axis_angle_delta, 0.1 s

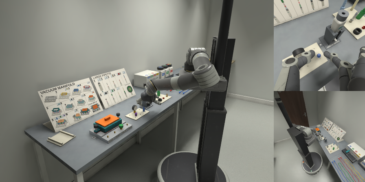R 423 0 884, 35 -56 -75, -85 -53 0, 28, tips 0 -26 176, 30 125 157, 0 25 178, -30 125 157. Base. Camera 171 1300 1467, 22 -91 -34, -97 -23 -1

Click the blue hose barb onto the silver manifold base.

position: 0.0 -0.1 -0.6; rotation: -0.67 0.68 -0.31 0.2; gripper: 2.8; thumb: 0.0 0.0 0.0; index: 0.0 0.0 0.0; middle: 0.0 0.0 0.0; ring: 0.0 0.0 0.0
base: 0.0 0.0 0.0
